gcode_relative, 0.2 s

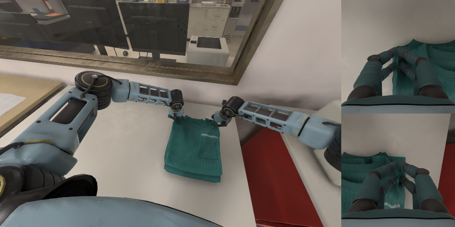R 585 -145 99, 31 2 -95, 7 -100 0, 0, tips 18 -3 131, 19 5 132, -19 8 133, -19 -7 133. L 571 101 96, 31 2 -95, 6 -100 0, 0, tips 19 4 131, 19 -5 132, -19 -9 130, -19 8 130. Base. Head 15 50. Camera 129 20 660, 62 17 -77, 26 -97 0

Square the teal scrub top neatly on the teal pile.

T1 G91 G1 X1.2 Y-0.3 Z5.8 A0.9 B-0.2 C0.0 S0.0
T2 G91 G1 X0.0 Y0.1 Z5.4 A-0.5 B-0.1 C0.0 S0.0
